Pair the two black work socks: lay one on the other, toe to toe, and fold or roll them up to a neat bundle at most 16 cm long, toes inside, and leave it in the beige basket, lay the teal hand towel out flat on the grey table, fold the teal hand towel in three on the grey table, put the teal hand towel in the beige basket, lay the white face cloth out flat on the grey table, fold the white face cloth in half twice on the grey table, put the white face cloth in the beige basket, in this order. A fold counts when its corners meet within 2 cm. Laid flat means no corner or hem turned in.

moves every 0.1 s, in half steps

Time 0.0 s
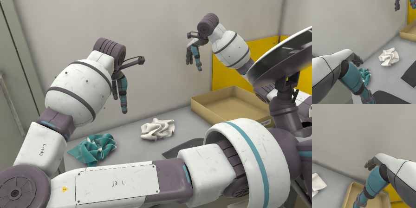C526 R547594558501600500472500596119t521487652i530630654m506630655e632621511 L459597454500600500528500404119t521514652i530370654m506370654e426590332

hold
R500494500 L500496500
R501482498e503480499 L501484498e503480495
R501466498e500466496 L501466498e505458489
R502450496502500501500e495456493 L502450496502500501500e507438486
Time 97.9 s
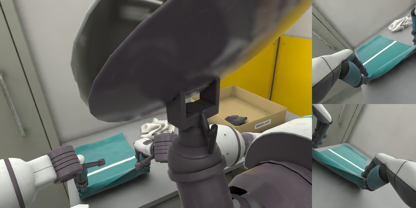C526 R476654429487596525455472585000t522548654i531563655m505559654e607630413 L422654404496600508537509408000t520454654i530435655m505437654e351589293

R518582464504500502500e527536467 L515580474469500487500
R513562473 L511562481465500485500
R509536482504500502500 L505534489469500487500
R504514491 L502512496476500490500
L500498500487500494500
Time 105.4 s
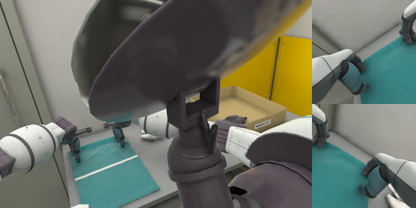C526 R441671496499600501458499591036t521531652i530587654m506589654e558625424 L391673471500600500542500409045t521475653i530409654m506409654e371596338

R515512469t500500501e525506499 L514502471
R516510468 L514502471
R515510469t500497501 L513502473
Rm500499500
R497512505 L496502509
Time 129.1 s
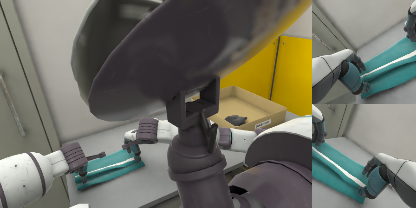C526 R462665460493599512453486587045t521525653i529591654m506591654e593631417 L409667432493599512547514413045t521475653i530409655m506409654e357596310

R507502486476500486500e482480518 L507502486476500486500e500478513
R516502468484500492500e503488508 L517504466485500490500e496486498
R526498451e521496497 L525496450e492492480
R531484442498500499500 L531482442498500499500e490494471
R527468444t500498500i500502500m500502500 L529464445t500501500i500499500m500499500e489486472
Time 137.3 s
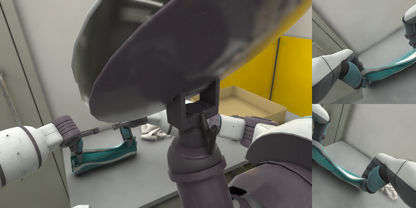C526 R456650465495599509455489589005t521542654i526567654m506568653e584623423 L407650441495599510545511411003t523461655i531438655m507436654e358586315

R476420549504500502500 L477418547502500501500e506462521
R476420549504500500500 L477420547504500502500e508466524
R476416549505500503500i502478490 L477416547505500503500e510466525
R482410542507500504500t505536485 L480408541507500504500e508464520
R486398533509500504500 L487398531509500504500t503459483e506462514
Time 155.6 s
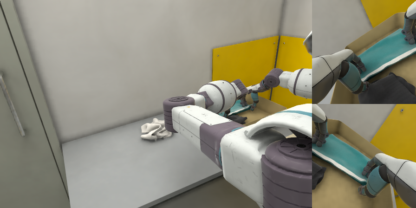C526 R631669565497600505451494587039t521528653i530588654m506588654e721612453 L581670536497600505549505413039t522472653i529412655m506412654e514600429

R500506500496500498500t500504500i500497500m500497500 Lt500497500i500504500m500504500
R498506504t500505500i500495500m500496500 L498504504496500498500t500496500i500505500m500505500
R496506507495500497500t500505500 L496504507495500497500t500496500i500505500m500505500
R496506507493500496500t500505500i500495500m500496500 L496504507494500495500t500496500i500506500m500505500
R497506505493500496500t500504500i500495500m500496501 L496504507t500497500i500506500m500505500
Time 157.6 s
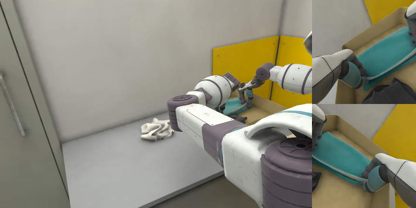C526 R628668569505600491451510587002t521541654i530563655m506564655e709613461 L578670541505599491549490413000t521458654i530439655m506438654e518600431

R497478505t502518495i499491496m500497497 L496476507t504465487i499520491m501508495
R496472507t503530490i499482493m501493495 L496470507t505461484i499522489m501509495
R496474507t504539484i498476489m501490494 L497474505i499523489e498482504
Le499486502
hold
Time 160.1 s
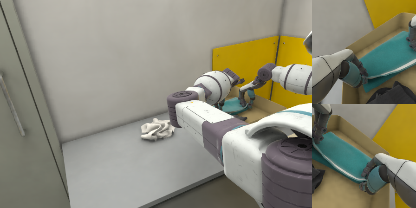C526 R630668566505600491451510587020t521539653i530580654m506579655e712612460 L578664542505599491549490413000t520454654i530437655m506438654e518596431

R499492502t500503500i500500501m500497500
R498494504t500504500i500496500m500495500
R497498505t500504500i500494500m500494500
Rt500504500i500493500m500494500
R500500504t500504500i500494500m500494500
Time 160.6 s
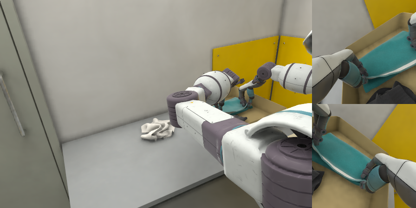C526 R629666567505599491451510587010t522543653i530575655m506574655e711612460 L578664542505599491549490413000t520454654i530437655m506438654e518596431

R500500504t500504500i500494500m500494500
R498500504t500504500i500493500m500494500
Rt500504500i500494500m500494500
Rt500504500i500493499m500494499
Rt500506500i500492499m500494500
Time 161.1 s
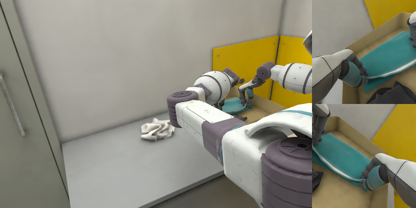C526 R629666568505599491451510587000t522547654i530567656m506564655e711612461 L578664542505599491549490413000t520454654i530437655m506438654e518596431

Rt500507499m500495499
Rt501515495i499488496m501495497
R499496502t503529489i499479492m501490495
R496484507t504539483i498473488m501487493
R495474511t504538483e493486510
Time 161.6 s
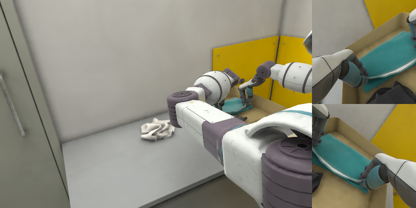C526 R629664569505599491451510587000t521549654i533562655m505561655e710612461 L578664542505599491549490413000t520454654i530437655m506438654e518596431

R495472511i494478489
R496478507i496477489
R498488504
hold
hold
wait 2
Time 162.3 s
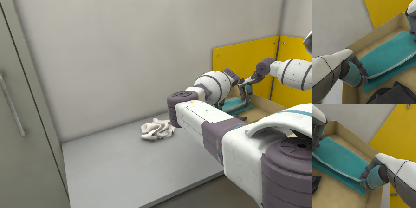C526 R628661570505599491451510587000t519550654i531563655m503561654e709610463 L578664542505599491549490413000t520454654i530437655m506438654e518597431

R498484504505500503500 L497482505505500503500
R497468510511500505500 L495464511511500505500
R496452513516500508500 L494450517516500508500
R495448515519500511500 L492448521519500511500
R491448522521502512500 L488448525521500512500e494468504
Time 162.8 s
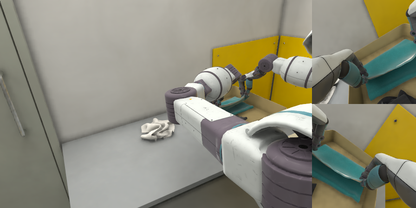C526 R627651573499600503451497587000t519550654i531563655m503561654e712609461 L576654547498600503549503413000t520454654i530437655m506438654e517593431

R489450528521502512500 L485450531521500512500
R484454532521500512500 L481456533521500512500
R484456537521500512500 L482458538521500512500
R482462540521500512500e495502502 L480466541522500511500
R479470543522500513500e491502505 L479474543522500511500
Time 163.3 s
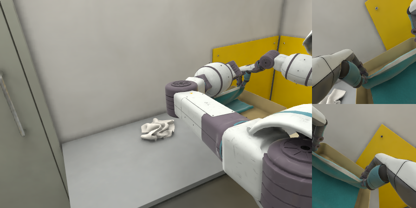C526 R622640583488597520453477585000t519549654i531562655m503561655e712609461 L571644557489597521547524415000t520454653i530437655m506438654e517587432

R480478541522500511500 L478482540519500511500
R482484536516500508500 L481484535517500511500
R491492522511500505500 L488492521e504510500
hold
hold
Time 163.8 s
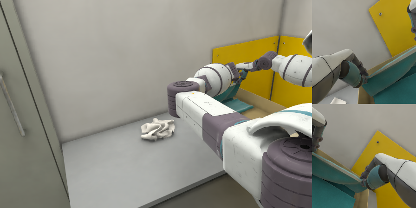C526 R619637590483594530454466582000t519549654i531562655m503561655e710610462 L568641563483594529546534418000t520454653i530437655m506438654e519587433

L500500500
hold
hold
hold
hold
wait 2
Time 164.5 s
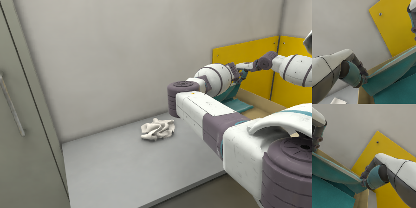C526 R619637590483594530454466582000t519549654i531562655m503561655e710610462 L568641563483594530546534418000t520454653i530437655m506438654e519587433

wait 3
R509506482493500496500 L509506482495500497500
R518514462486500493500 L518514464488500492500
R526522448480500490500 L525522450481500489500
R529530445479500488500 L525528450477500489500e489508495
R526540448478500487500 L525536454475500488500e494510495
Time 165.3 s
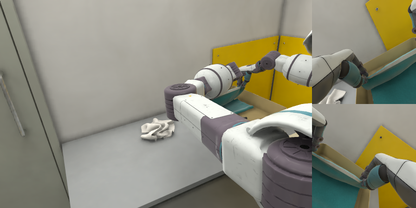C526 R624641580489598519452478585000t519550654i531562655m503561655e714608460 L572645554490598519548522415000t520454653i530437655m506438654e516590431

R524548456476500486500 L521542461476500486500e499516497
R518552462476500486500 L517546466478500487500e501522498
R517554466476500486500 L514550471478500487500e505524498
R512554470478500489500 L511550477478500489500e508524497
R510550480480500490500 L508544484481500489500e513522502
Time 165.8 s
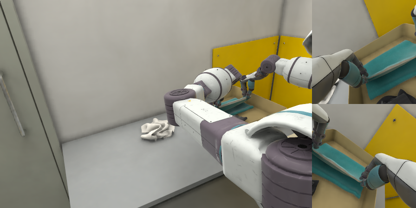C526 R629654570500600500451500587000t519550654i531563655m503561655e715608459 L577657545500600500549500413000t520454653i530437655m506438654e516595431

R507550486483500489500 L506546487482500491500e513522500
R504548491485500490500 L504544491484500492500
R502546492485500490500 L504542493487500491500
R502542492486500493500 L503538495488500492500
R503524495 L502524496491500496500
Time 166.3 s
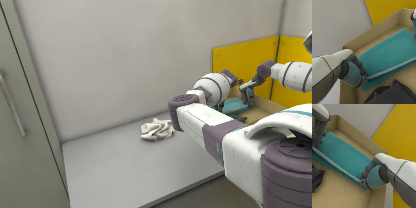C526 R630665566507599487452515586000t519550654i531563655m503561655e710611462 L578667542507599487549485414000t520454654i530437655m506438654e520601431

L501508498496500498500
hold
R500502500
hold
hold
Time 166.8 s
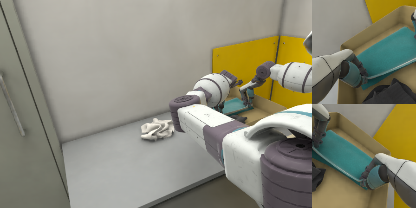C526 R631667566508599485452517586000t519550654i531563655m503561655e710612462 L578669541509598485548483414000t520454654i530437655m506438654e521601431

hold
R501502498 L501500498
R502502496t505525489i498486493m503496496 Lt504475490i499514494m500502498
Rt503499497i499507499m501513500 L501502498t502499497i499492499m499486500
R504502497t502478500i499522501m500526502 L502502496t501517500i499478501m499475502
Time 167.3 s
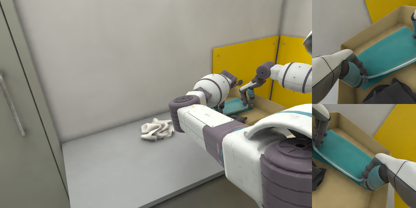C526 R631667565508599485452517586000t519549652i530567655m505567654e710612461 L579669541509598485548483414000t520453652i531434655m506431653e520601431

R504502497t502473500i500526499m501528501 Lt501523500i499473499m500479500
R502500496t502474501i500524499m502523500 L502500496t501523501i499474499m500481501
R501502498t500490500i500519498m503516498 Lt500510500i499481498m500487500
R501504498498500499500t500499500i499513498m502511498 L501502498t500502500i499487498m500490500
R503504499i499508499m501506499 L501504498i500493499
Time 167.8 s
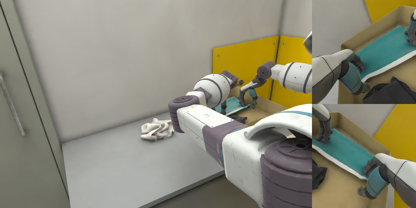C526 R631667564508599485452517586051t521525653i530597653m507596652e711611461 L579669540509599485548483414050t522475653i529403653m506406654e520601431

R504504497i499504500m501503501 L502504496t500499500i500497500
Ri500500501m500500501 L502502496i500500501m500499501
R502500496500500500500t500496500i500502502m500502502 L502500496t500503500i500498501m500496501
R504490493505500503500i500501501 L504486493505500503500i500499501m500497501
R505476489511500505500i500500501m499501501 L504470491510500507500i500500501
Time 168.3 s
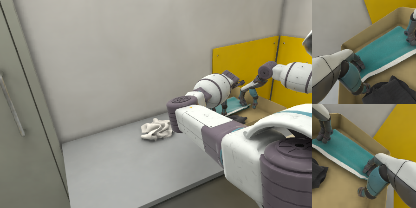C526 R632666563507599488452514586056t521522653i530599654m507599654e713611460 L580667539507599488548486414055t522477653i529400654m506402654e518601430

R505462489513500509500i500498501m499499501e542482478 L505452489515500510500i500502501m500500501e475472497
R505446489515500510500i500496501m499497500 L505438489515500510500i500504501m500503500e478462500
R504424493513500509500i500496500m500496500 L504418493514500507500i501504500e479454501
R502408496510500507500i500497500m500497500 L502406496509500504500m500503499e484452501
R500410500i500498500m500498500 L500410500505500503500i500502500m500502500e493454505
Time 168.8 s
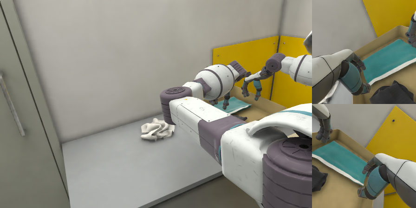C526 R633651562501600499451502587053t521522653i530595655m506595654e722605456 L580651538501600499549499413052t522478653i530405654m506405655e513592430

R498432499504500502500 L501430498e495466502
R499460502 L502460501e499478502
L499484502499500502500
L502502501
hold
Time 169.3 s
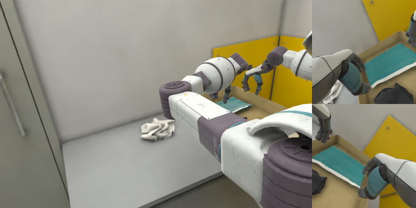C526 R632641562500600500451500587052t521522653i530594655m506595655e722602456 L580641538500600500549500413051t522478653i530406655m506406655e512587431

hold
R483488498 L479488497
R462476495 L457476492
R437462492 L427460489
R416456490 L410456485501502498500e428478469
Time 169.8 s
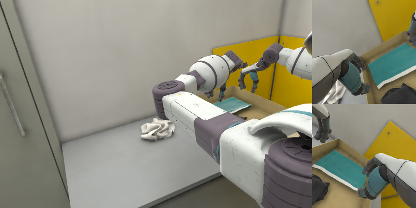C526 R626637561500600500451500587052t521522653i530594655m506594655e719603459 L573637537500600500549500413051t522478653i530406655m506406655e506585428

R405462489500504500500 L396460480501504498500e416478459
R396474489500508500500 L394472475500506500500e411486450
R393488490500510500500 L392486471500508500500e413496446
R391496491500510500500 L392492470498510499500e415500443
R391500491500512500500 L391496469498510499500e415502436
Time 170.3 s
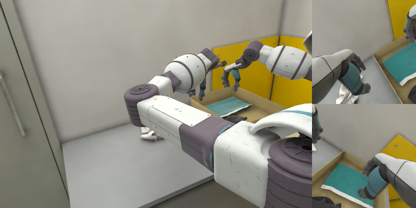C526 R600631559499600500457500590052t521522653i530594655m506594655e702605468 L546630531500600501544501410051t522478653i530406655m506406655e484582416

R390502488501512498500 L391496467498510499500e423502438
R392500489501512498500 L391494467500510500500e427500435
R392498489500512500500 L391494467500510500500e431500433
R392502489500512500500 L393498468500510500500e435500433
R390500488502512501500 L392498470500510500500e439502430
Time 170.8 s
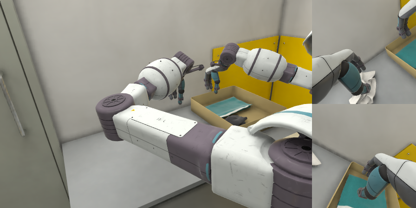C526 R570631556500600499468500595052t521522653i530594655m506594655e679607476 L516629522499600500535501406051t522478653i530406655m506406655e466582399

R391508487501512498500 L393502468498510499500e446504433
R394512484501512498500 L392506465498510499500t500499500i500501500m500501500e448504430
R397518483502512501500 L392510465501510498500t500497500i500502500m500502500e453510432
R399526479502512501500 L392516465501508498500t500499500i500501500m500501500e456510431
R401532476502512501500 L394522466500508500500e461512434
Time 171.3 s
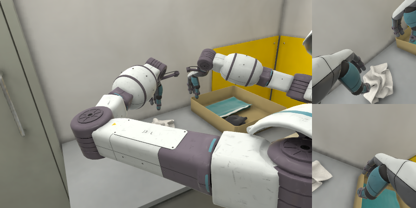C526 R546635553499600500478500597052t521522653i530594655m506594655e654608479 L492631514500600500527500404048t522476653i529407655m506407655e453584382

R405540471501512498500 L397530465500508500500e465512439
R407544472501514498500 L399532466500508500500t500501500e470516439
R407544472500514500500 L400532464500508500500e473514442
R408544470502514501500 L398534463500508500500e475510446
R412544470502512501500 L401534465500506500500
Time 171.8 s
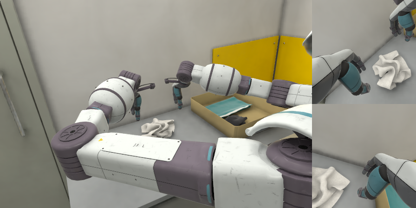C526 R520646545500600500490500600052t521522653i530594655m506594655e631612477 L463640504500600500520500402049t522477653i529407655m506407655e445587367

R425534476502510501500 L417526473500506500500
R444528482500508500500 L439520479
R471516490 L468512489500502500500
R490506497
hold
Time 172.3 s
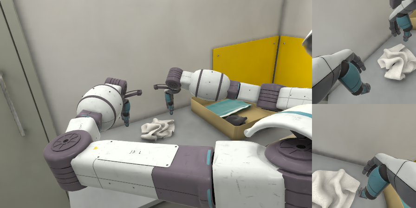C526 R510651542500600500495500600052t521522653i530594655m506594655e619613473 L452644501500600500517500401049t522477653i529407655m506407655e443589361

L502498501
hold
hold
hold
R498500499
